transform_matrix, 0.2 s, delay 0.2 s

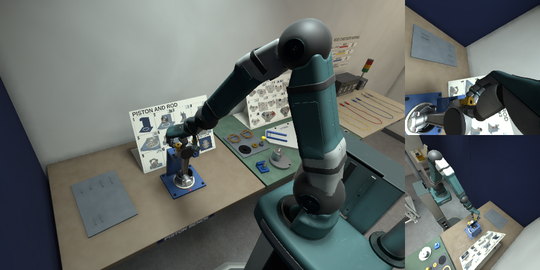R 188 -480 249, -26 -22 -94, 64 -77 0, 18, tips 15 31 124, 24 64 125, 6 63 125. Base. Camera 532 138 856, -47 -64 -61, -84 53 10
matrix: 0.719 0.643 -0.263 0.188 0.603 -0.766 -0.223 -0.480 -0.344 0.002 -0.939 0.249; gripper: 0.018; thumb: 0.015 0.031 0.124; index: 0.024 0.064 0.125; middle: 0.006 0.063 0.125
base: 0.000 0.000 0.000

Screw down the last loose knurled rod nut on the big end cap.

matrix: 0.755 0.609 -0.245 0.188 0.579 -0.793 -0.188 -0.480 -0.309 0.000 -0.951 0.250; gripper: 0.002; thumb: 0.019 0.061 0.111; index: 0.022 0.048 0.119; middle: 0.006 0.049 0.118
